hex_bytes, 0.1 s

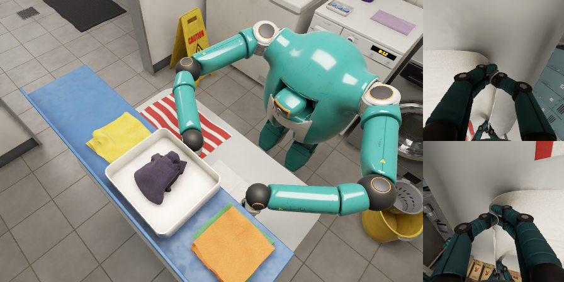R -70 918 394, -11 96 -27, 69 27 67, 0, tips 0 -1 145, 12 4 147, -12 6 147. L 85 916 244, -27 95 -14, -65 -29 -71, 0, tips 0 0 144, 12 -1 146, -12 -5 148. Base. Camera 1809, 2 83 55, 100 -2 0

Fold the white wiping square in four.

7F580F7C57EB7EB806FFF8008008008008008008008008007F27F47C882B8047FFFFF800800800800800800800800800800800800
